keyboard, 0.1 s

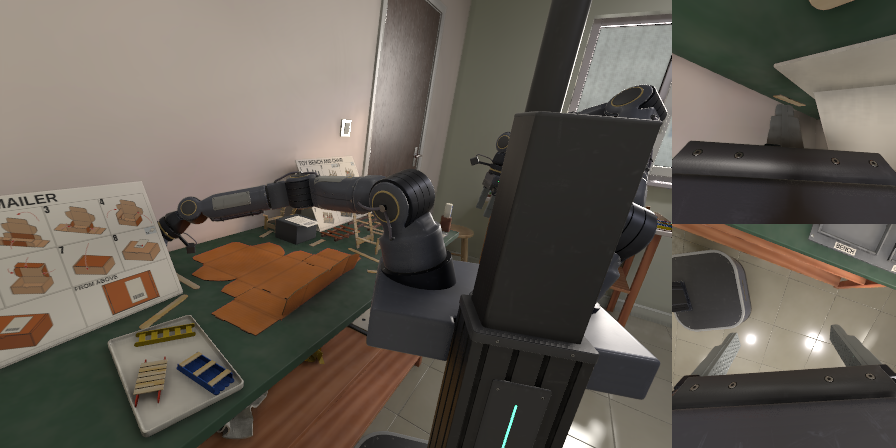R 525 252 1091, -16 99 3, 21 0 98, 110. L -541 418 831, -74 60 -32, 39 0 -92, 0. Base. Camera 461, 3 30 95, 100 -9 0

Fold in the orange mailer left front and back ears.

L> a5 f1 w4 i6 q5 j2
